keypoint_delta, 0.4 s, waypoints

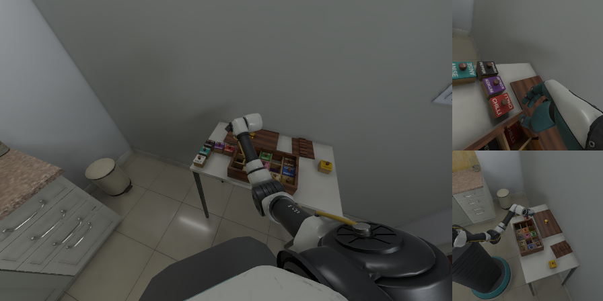R 66 584 619, -1 100 2, -27 -2 96, 22, tips 15 28 124, 24 65 126, 6 65 125, -10 40 66, -21 39 59. Base. Camera 699, 0 74 68, 100 0 0

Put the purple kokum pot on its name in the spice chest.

R396525518495502501515499513t500500500i500500500m500499500r500500499l500500500 B500500500
